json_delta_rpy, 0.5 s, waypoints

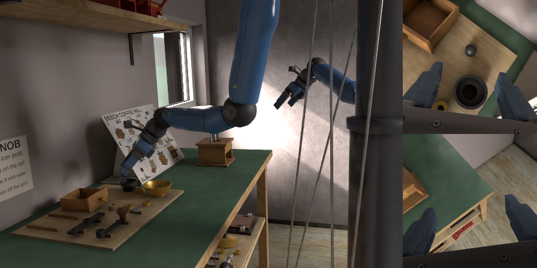R 623 -148 1041, 64 30 -71, 42 -91 0, 94. L 438 582 893, 9 67 -74, 99 -13 0, 74. Base. Camera -799 655 1219, 94 -27 -18, -29 -96 -6

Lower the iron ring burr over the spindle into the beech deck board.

{"right": {"position": {"x": 0.2, "y": 0.1, "z": -0.5}}, "left": {"position": {"x": 6.9, "y": -16.0, "z": -0.7}}, "base": {"forward": 0.0, "left": -0.1, "turn_left": 0.0}}
